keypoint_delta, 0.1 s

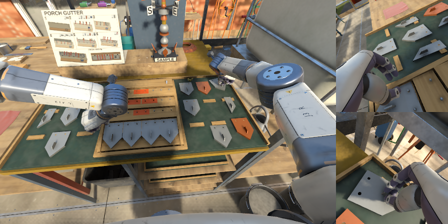R 330 516 679, -1 98 20, 93 -6 35, 1, tips 15 38 125, 24 53 126, 7 53 126, -10 40 66, -22 39 59. L -274 452 328, -9 96 26, 99 5 16, 20, tips 15 -29 124, 24 -65 126, 6 -64 126, -10 -41 63, -22 -39 57. Base. Camera 559, 0 76 65, 100 0 0

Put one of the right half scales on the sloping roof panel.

R500501501504500501496500497t502519493i498492496m499495496r500500497l501500498 L461489540505503493496502493t500500500i500500500m500500500r500500502l501500502
